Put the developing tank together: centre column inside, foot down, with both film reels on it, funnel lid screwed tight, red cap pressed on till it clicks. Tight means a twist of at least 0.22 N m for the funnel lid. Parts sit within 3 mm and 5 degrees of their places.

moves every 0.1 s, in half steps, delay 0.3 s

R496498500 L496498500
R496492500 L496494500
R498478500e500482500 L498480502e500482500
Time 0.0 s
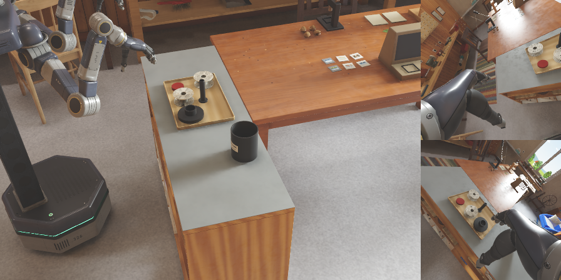C540 R420733648500600500583500555096t515488623i521606624m504606625r487607622l472604602e373749606 L379724749500600500417500445096t515512623i521394624m504394625r487393622l472396602e330740712

R498462502e500466500 L498464502e500464500
R496452502e502456500 L496452502e500456500
R496452500e502456500 L496452500e502454502
R498456500e500460500 L496456500e500458502
R498470500e496470500 L496470500e496470498
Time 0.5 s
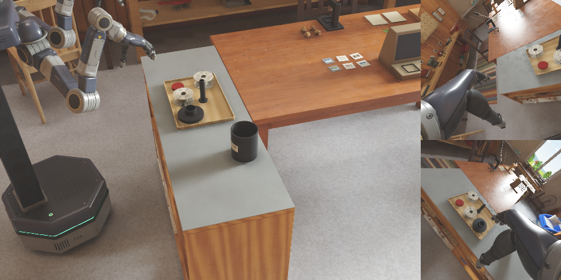C540 R420728648500600500583500555096t515488623i521606624m504606625r487607622l472604602e373744606 L379719749500600500417500445096t515512623i521394624m504394625r487393622l472396602e330735712

R496486500 L496486500
hold
L498500502
L498498502
hold
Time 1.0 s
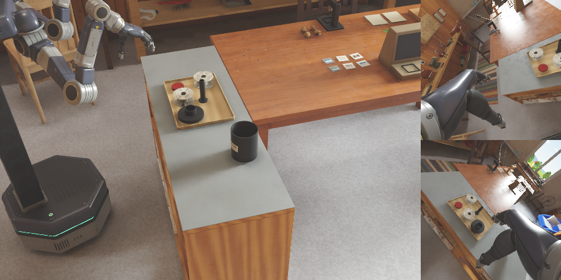C540 R420720647500600500583500555096t515488623i521606624m504606625r487607622l472604602e373735606 L379711749500600500417500445096t515512623i521394624m504394625r487393622l472396602e330726712

hold
B501497498
B503492494
B506485489
B508479485
B510473481
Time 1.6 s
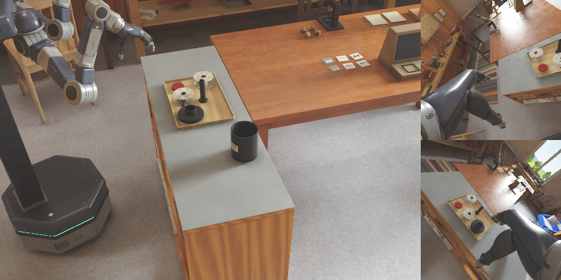C540 R420720647500600500583500555096t515488623i521606624m504606625r487607622l472604602e373735606 L379711749500600500417500445096t515512623i521394624m504394625r487393622l472396602e331726712

B511468476
B513463472
R496498500 B515458470
B516454467
B517450463
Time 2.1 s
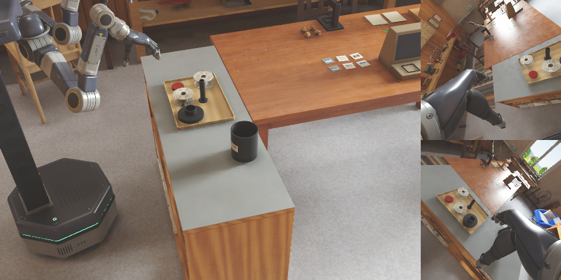C540 R429720627500600500587500549096t515488623i521606624m504606625r487607622l472604602e380735587 L396711731500600500413500451096t515512623i521394624m504394625r487393622l472396602e347726696

B519447460
B520443459
B520441457
B520439456
B521438455
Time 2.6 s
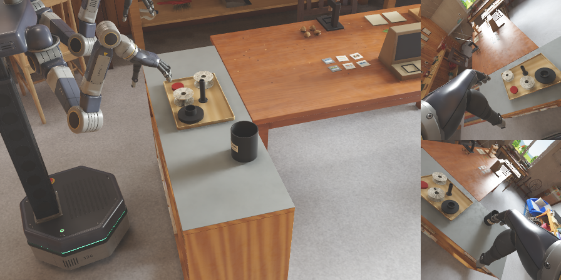C540 R441720593500600500593500538096t515488623i521606624m504606625r487607622l472604602e386735562 L421711700500600500407500462096t515512623i521394624m504394625r487393622l472396602e365726674

B521438455
B521438454
B521438455
B521439456
B520442457
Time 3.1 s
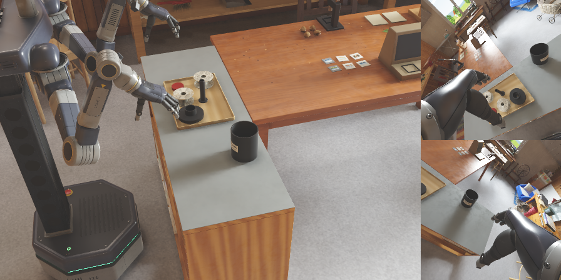C540 R450720538500600500598500520096t515488623i521606624m504606625r487607622l472604602e390735514 L450711647500600500402500480096t515512623i521394624m504394625r487393622l472396602e393726627

B519444459
B519447461
B518450464
B516454467
B514459470
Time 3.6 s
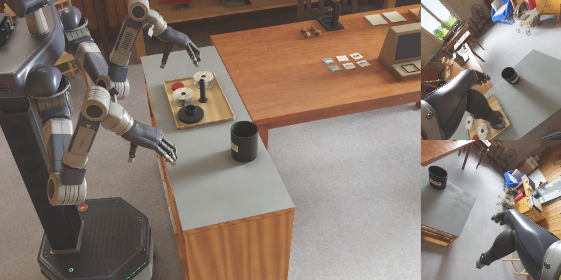C540 R449720489500600500600500503096t515488623i521606624m504606625r487607622l472604602e387735476 L467711597500600500400500497096t515512623i521394624m504394625r487393622l472396602e408726588

B513464473
B511469477
B509475481
B507481486
B505486490
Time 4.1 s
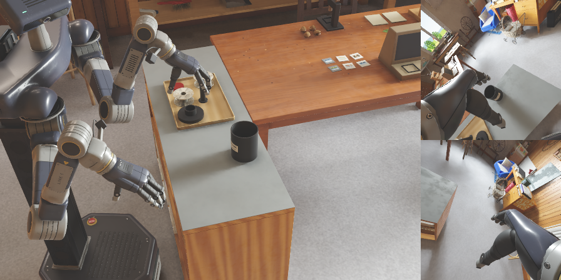C540 R444720457500600501600500492096t515488623i521606624m504606625r487607622l472604602e382735454 L474711562500600501400500508096t515512623i521394624m504394625r487393622l472396602e413726564

B503492494
hold
hold
hold
hold
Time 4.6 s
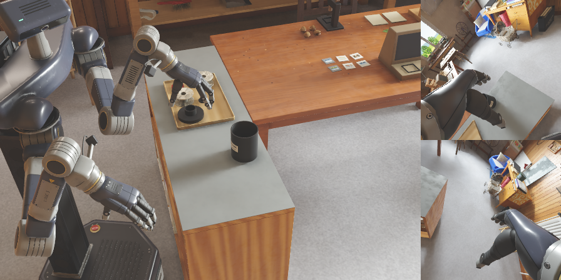C540 R441720443500600500599500487096t515488623i521606624m504606625r487607622l472604602e378735443 L476711546500600501401500513096t515512623i521394624m504394625r487393622l472396602e415726551

hold
hold
hold
hold
L494508526500498500500e490504496
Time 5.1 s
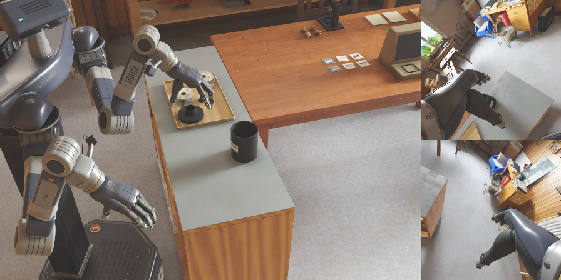C540 R441720443500600500599500487096t515488623i521606624m504606625r487607622l472604602e378735443 L476711546500600500401500513096t515512623i521394624m504394625r487393622l472396602e415726551

R498498502 L491518550500496500500e478506492
L489528570500492500500e466506488
L485534588500490500500e462502487
L483538598500490500500e462494485
L485538600500490500500e466484484
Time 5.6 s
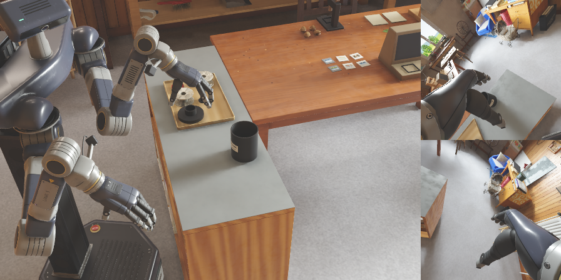C540 R441720443500600500599500487096t515488623i521606624m504606625r487607622l472604602e378735443 L475713553500600500401500511096t515512623i521394624m504394625r487393622l472396602e411727549

L485538600502490500500e472474486
L485540600502490500500e480468488
L483540600502490500500e502484496
L483540600502488500500e526498508
L485538602502488500500e542502513
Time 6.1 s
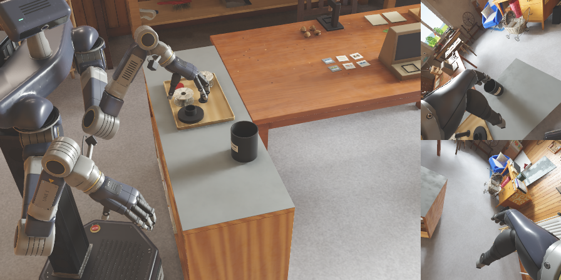C540 R441720443500600500599500487096t515488623i521606624m504606625r487607622l472604602e378735443 L472723577500600499400500502096t515512623i521394624m504394625r487393622l472396602e403724546

L487538600500490498500
L485540600500490498500
L483540600500490500500
L483538598500490500500e573498537
L485538598502490500500e573494545
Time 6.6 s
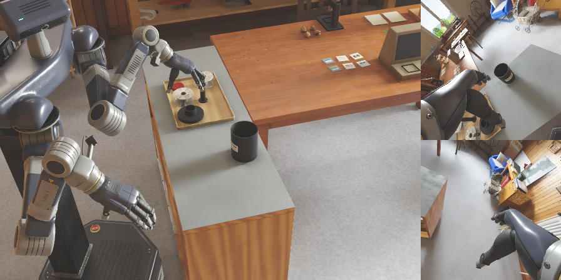C540 R441720443500600500599500487096t515488623i521606624m504606625r487607622l472604602e378735443 L468736607500600500400500491096t515512623i521394624m504394625r487393622l472396602e415721550

L485538600502488500500e575496553
L485540600500488500500e577498565
L485540600500490500500e575502575
L485540600500490500500e569504581
L483540600500490500500e563506585
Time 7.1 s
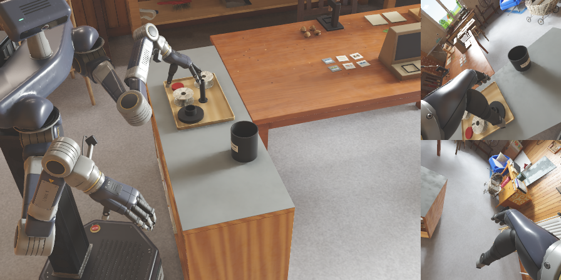C540 R441720443500600500599500487096t515488623i521606624m504606625r487607622l472604602e378735443 L464747634500600500402500481096t515512623i521394624m504394625r487393622l472396602e437720564

L483538598502490500500
L485538598502488498500
L485540600500488498500
L483540600500490500500e527512592
L483542598502490500500e517512588
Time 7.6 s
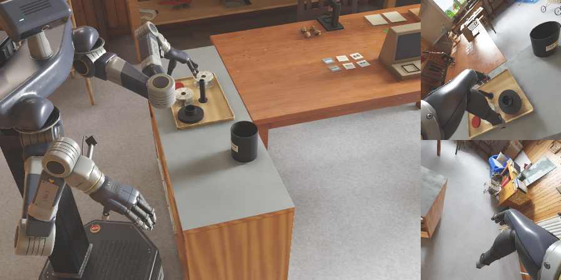C540 R441720443500600500599500487096t515488623i521606624m504606625r487607622l472604602e378735443 L460757658499600500404499473096t515512623i521394624m504394625r487393622l472396602e451721584

L487552590502488500500e507520576
L487564580500488500500e497542564
L491576560e491548544
L493582540
L496568520
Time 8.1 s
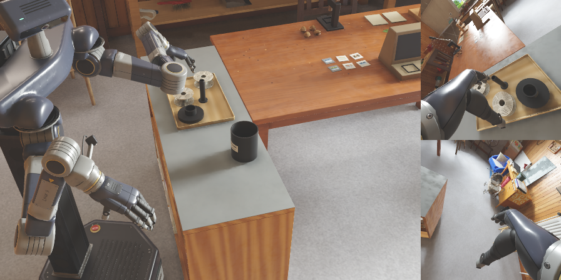C540 R441720443500600500599500487096t515488623i521606624m504606625r487607622l472604602e378735443 L456771687500600499408499461096t515512623i521394624m504394625r487393622l472396602e457728613

L498546506
L500524500
hold
L498500500
hold
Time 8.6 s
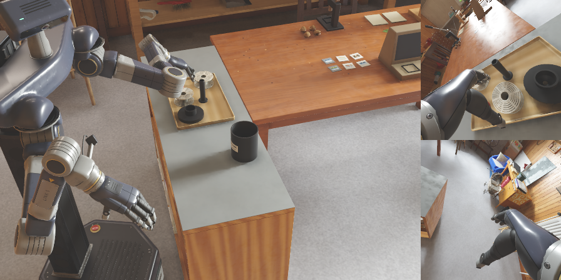C540 R441720443500600500599500487096t515488623i521606624m504606625r487607622l472604602e378735443 L455788695500600499408499460096t515512623i521394624m504394625r487393622l472396602e454737617

hold
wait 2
L508508488
L516520476
L510534482e496508474
L502544494e494512490
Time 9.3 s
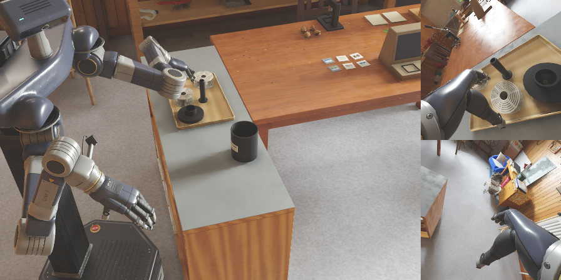C540 R441720443500600500599500487096t515488623i521606624m504606625r487607622l472604602e378735443 L455789694500600500408500460096t515512623i521394624m504394625r487393622l472396602e454737615

L500544500e492516496
L498538502e494514498
L498522502
hold
hold
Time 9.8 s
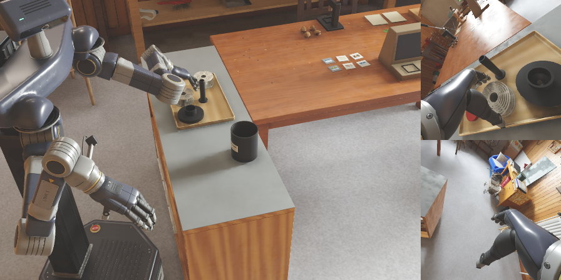C540 R441720443500600500599500487096t515488623i521606624m504606625r487607622l472604602e378735443 L457798691500600500408499460096t515512623i521394624m504394625r487393622l472396602e452740612

Lt500496501i500504501m500504500r500504500l500503502
Lt500489501i500512501m500512500r500512500l500509505
Li500513501m500512500r500512500
Lt500492501i500506501m500512500r500512500l501509504
Lt500497501i500501500m500499500r500505500l501504502
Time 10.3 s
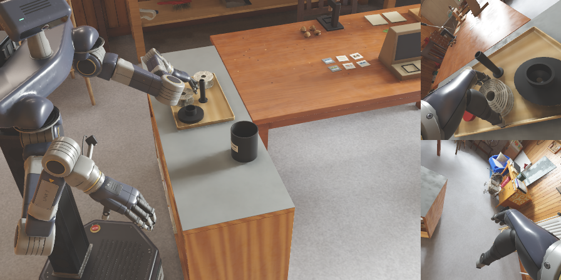C540 R441720443500600500599500487096t515488623i521606624m504606625r487607622l472604602e378735443 L457801691500600500408500460093t515508624i521400625m504399625r488398622l472399604e452741612

Lt500490502i500504501m500498500
Lt500484502i499509501m500499500
Lt501483502i499510502m500503500
Lt501484501i499512501
Li500513502m500503500
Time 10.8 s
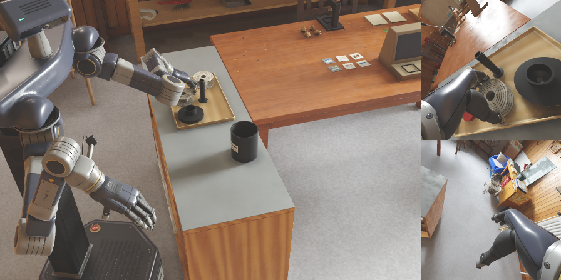C540 R441720443500600500599500487096t515488623i521606624m504606625r487607622l472604602e378735443 L457801691500600500408500460084t515502625i521402625m504405625r488409622l473408608e452741612

hold
L500496500
L500488500
L498470500
L498448502
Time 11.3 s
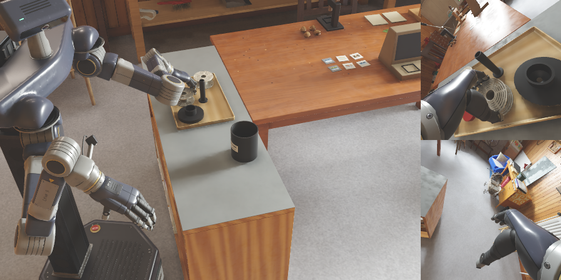C540 R441720443500600500599500487096t515488623i521606624m504606625r487607622l472604602e378735443 L457801691500600500408500460081t515501625i522402625m504407625r488409622l473408608e452741612

L498422502e514468502
L498404502e518456506
L500400508e518452512
L502408514t502486501i499513501e516456518
L506432520e510466524
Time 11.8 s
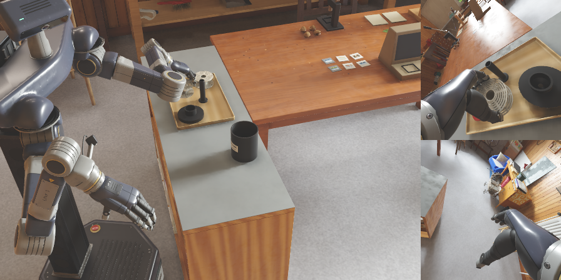C540 R441720443500600500599500487096t515488623i521606624m504606625r487607622l472604602e378735443 L457784691500600500408500460081t515501625i522402625m504407625r488409622l473408608e455734613

L508460522500502500500e506478522
L506482516
hold
hold
hold
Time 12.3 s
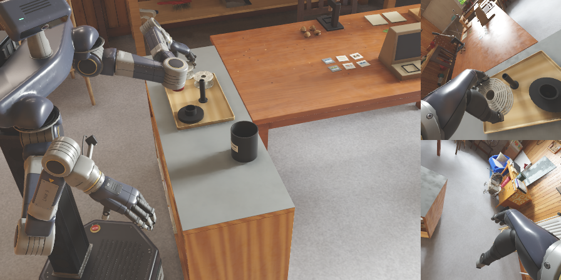C540 R441720443500600500599500487096t515488623i521606624m504606625r487607622l472604602e378735443 L459768695500600500408500461081t515501625i521403625m504407625r488409622l473408608e458726618

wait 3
L522500496
L548500487
L568502481498500500500
L574504481e500494466
L558508485
